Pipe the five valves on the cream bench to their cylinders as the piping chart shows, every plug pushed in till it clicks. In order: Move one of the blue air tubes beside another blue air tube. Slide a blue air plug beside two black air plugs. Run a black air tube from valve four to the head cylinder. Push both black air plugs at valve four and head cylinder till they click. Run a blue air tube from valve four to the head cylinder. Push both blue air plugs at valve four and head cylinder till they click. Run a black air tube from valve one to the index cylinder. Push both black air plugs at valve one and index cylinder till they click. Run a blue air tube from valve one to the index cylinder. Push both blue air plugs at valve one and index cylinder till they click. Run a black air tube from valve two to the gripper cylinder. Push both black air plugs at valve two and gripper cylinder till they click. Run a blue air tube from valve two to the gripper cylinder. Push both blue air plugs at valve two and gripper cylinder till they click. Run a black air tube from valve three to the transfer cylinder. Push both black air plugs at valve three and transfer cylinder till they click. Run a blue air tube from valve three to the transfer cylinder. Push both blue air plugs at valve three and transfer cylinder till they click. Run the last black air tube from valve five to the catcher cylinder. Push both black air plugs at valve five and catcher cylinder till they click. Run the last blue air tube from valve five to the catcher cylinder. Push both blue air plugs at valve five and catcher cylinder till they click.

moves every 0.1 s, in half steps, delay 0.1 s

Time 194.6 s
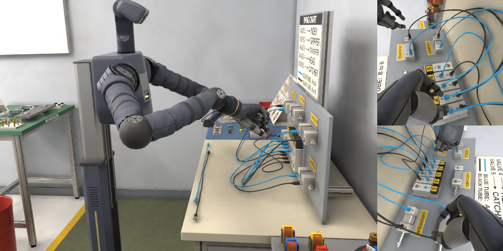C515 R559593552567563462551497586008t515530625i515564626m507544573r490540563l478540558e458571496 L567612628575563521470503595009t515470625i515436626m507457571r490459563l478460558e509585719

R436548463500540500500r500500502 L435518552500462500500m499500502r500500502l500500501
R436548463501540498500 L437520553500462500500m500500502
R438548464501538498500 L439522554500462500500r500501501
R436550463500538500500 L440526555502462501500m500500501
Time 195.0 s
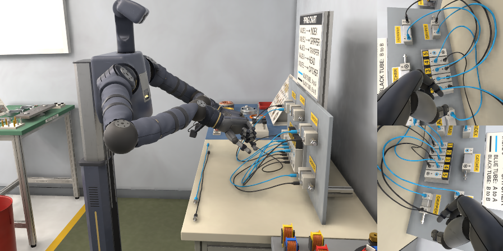C515 R545603543554563445573496568008t515530625i515564626m507544574r490540565l478540560e448574495 L553615640566563540445505583009t515470625i515436626m506457573r490459565l478460559e504593721

R437554466500538500500 L442528556502462501500r500500501e476530497
R437556466501540498500 L442528556502462501500e477526500
R437556466501540498500 L444528557501462498500
R435554468500538500500 L446530558501462498500
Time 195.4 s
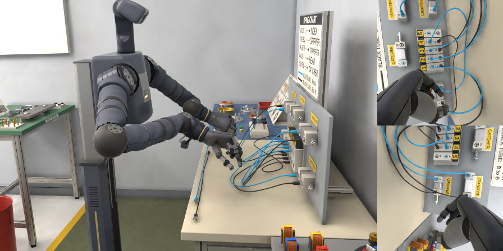C515 R531614535538563432589494545008t515530625i515564626m507544574r490540566l478540560e441576494 L540620653553564556424506565009t515470625i515436626m506457574r490460566l478460559e498599721

R434554469500538500500 L448534557502462501500
R433554471500538500500 L450536554501464503500e434550500
R434556474500538500500 L454540552502464501500e398572494
R433554475500536500500 L455548554502464501500e388568492
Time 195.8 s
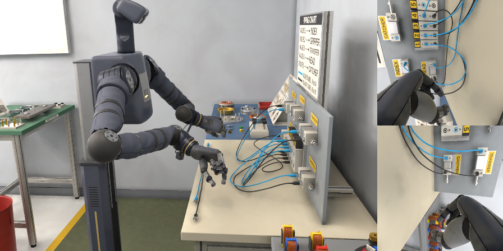C515 R516625528518564425598493518008t515530625i515564626m507544574r490540566l478540560e436581496 L529626666536564568409507541009t515470625i515436626m506457574r490460566l478460559e488606723

R435554479500536500500e488524512 L460552550500464500500e404550493
R447554484502532501500 L469554540501468498500e426534490
R463548487502524501500 L481550528501476498500e444524489
R479542492500514500500 L489544514500486500500e452518490
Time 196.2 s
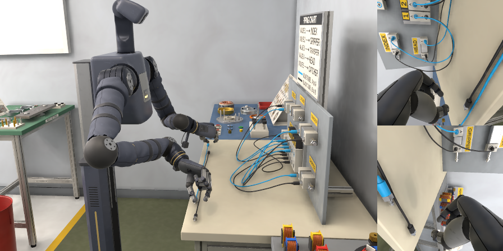C515 R502637524499564423599492493008t515530625i515564626m507544574r490540566l478540560e433586498 L520637677517564574402508516009t515470625i515436626m506457574r490460566l478460559e467618721

R490530496 L493530507e466512491
R496514500 L496514502e482506496
L500504500e495502497
L503502499500500500500e501498498
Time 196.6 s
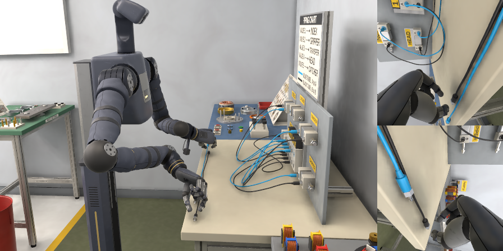C515 R498643522495564424599492487008t515530625i515564626m507544574r490540566l478540560e432589500 L518643679513564575401508510009t515470625i515436626m506457574r490460566l478460559e460621720

hold
L500500500
R500506500 L497502501
R500514500 L497506501e488504497
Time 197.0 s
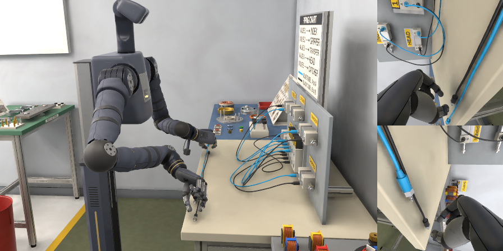C515 R498643522495564424599492487008t515530625i515564626m507544574r490540566l478540560e432589500 L518644679512564576401508510009t515470625i515436626m506457574r490460566l478460559e460620720

R500524500500498500500 L499512502502502501500e482506496
R501530498 L500516500e480506495
R501528498500498500500 L500514500500502500500e480506495
R501524498 L498512499500502500500e482504496
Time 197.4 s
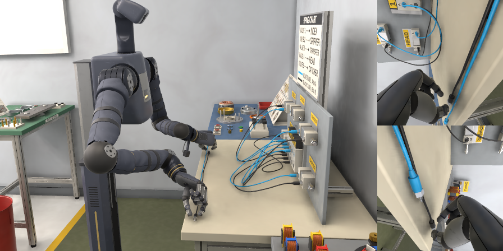C515 R499648522495564423599492488008t515530625i515564626m507544574r490540566l478540560e432590501 L518646679513564576401507511009t515470625i515436626m506457574r490460566l478460559e456621719

R500516500500498500500 L500510500500504500500e482504496
L502510501500504500500e481502500
R498510499t505499500 L506510499500506500500e486500503
Rt506499500 L509506496500510500500
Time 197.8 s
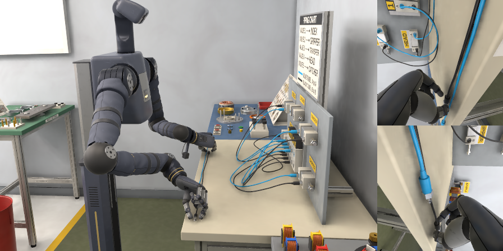C515 R499650522496564423599492489007t511531624i515564626m507544574r490540566l478540560e432592502 L518648679514564575401507513009t515470625i515436626m506457574r490460566l478460559e452622718

L511502497500512500500
Rt507499501 L511502497500512500500
Rt508499501 L510504499500508500500
L507508500
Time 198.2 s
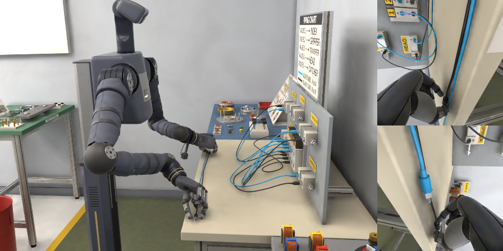C515 R499650522497563423599492489008t511531624i515563626m507544574r490540566l478540560e431591502 L520649679520564574402507521009t515470625i515436626m506457574r490460566l478460559e452621721

Rt509499501 L504510498
Rt510499501 L501512498t502499500
Rt511499501 L503512499t504499500
L502510501t505499500
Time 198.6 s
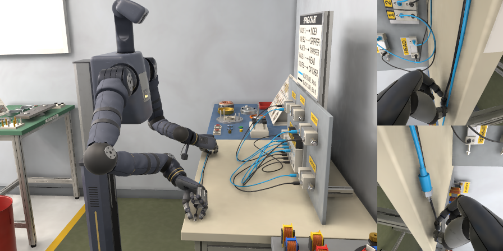C515 R499650522497564423599492489007t511531624i515564626m507544574r490540566l478540560e432592502 L520650679521564574403507522009t511470624i515436625m506457574r490460566l478460559e452621721

Rt512498501i500498500 Lt506499500
Rt513497500i501498499 Lt507499500
Lt508499500i500501500
Rt507504501i501494500 Lt505495500i501505500
Rt504503501i500496500 Lt504495500
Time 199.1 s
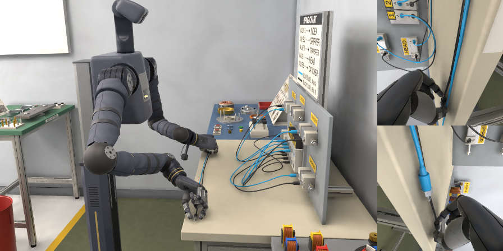C515 R499650522496564423599492489007t512531624i515563625m507544574r490540566l478540560e432591502 L520650679522564574403508522009t511470624i515437626m506457574r490460566l478460559e452621721

Rt503504501i500495500 L502510501i501506500
Rt503507500i501492499 Lt504495500i501507499
Lt503495500i501508499
Rt503507499i501491499 Lt503495500i501508499
